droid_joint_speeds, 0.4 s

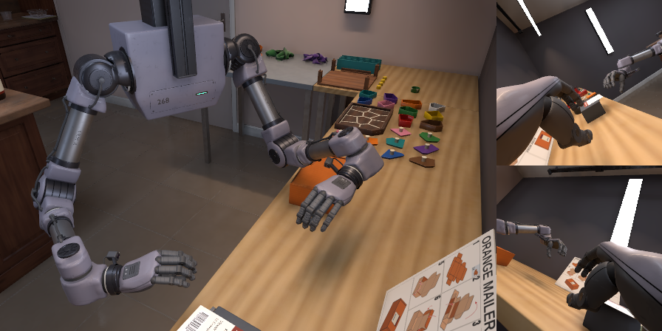R joints 3 32 95 125 -59 -75, 486 -196 915, 31 81 -50, 36 39 85, 42, tips 15 19 125, 23 75 125, 5 76 125, -13 76 122, -34 76 109. L joints 28 9 96 78 -89 -45, 556 99 986, 4 -60 -80, -29 76 -58, 47, tips 15 -16 124, 23 -78 125, 5 -78 125, -14 -78 121, -35 -78 109. Torso joints 439. Base. Camera 1061 -383 1551, -73 45 -51, 53 85 0

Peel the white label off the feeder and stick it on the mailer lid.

[0.28, 0.02, -0.62, 0.25, -0.15, -0.32, 0.57, 0.000, 0.000, 0.000, 0.000, 0.000, 0.000, 0.000, 0.000, 0.000, 0.000, 0.000, 0.000, 0.000, 0.000, 0.000, 0.00, 0.00, 0.00, 0.00, 0.00, 0.00, 0.50, 0.000, 0.000, 0.000, 0.000, 0.000, 0.000, 0.000, 0.000, 0.000, 0.000, 0.000, 0.000, 0.000, 0.000, 0.000, 0.000, 0.000, 0.000, 0.000]
